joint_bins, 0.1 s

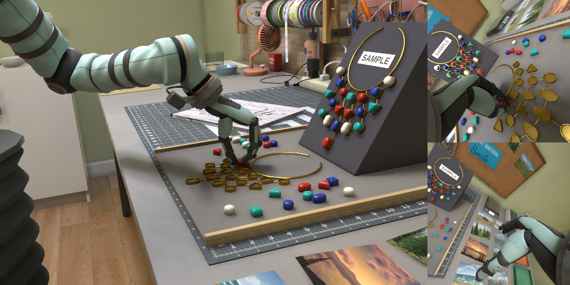R joints 124 34 -89 104 -129 93 -109, 464 55 326, 0 0 -100, 100 0 0, 81, tips 13 -10 103, 18 89 104, 3 90 105. L joints 8 46 -14 117 46 -82 63, 444 316 28, 0 0 -100, -100 -9 0, 7, tips 13 -28 105, 18 -48 105, 3 -48 105. Torso joints 232. Camera 485 -395 286, -11 95 -30, 99 10 -7

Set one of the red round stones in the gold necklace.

128 128 128 128 128 128 128 255 128 128 128 128 128 128 128 128 128 128 128 128 128 128 128 128 0 128 128 128 128 128 128 128 128 128 128
